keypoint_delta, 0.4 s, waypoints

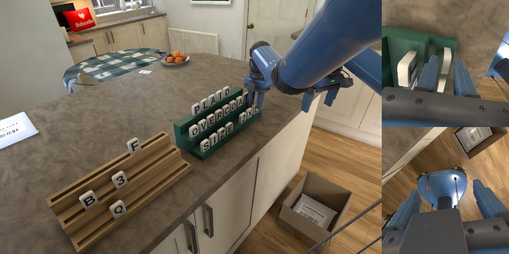R 432 434 701, -3 100 4, 95 1 31, 94. L 238 479 820, 0 100 0, 70 0 -72, 30. Base. Camera 549, -5 57 82, 100 8 0

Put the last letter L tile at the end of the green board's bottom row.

R500500500 L491444473491501502498498508 B500500500
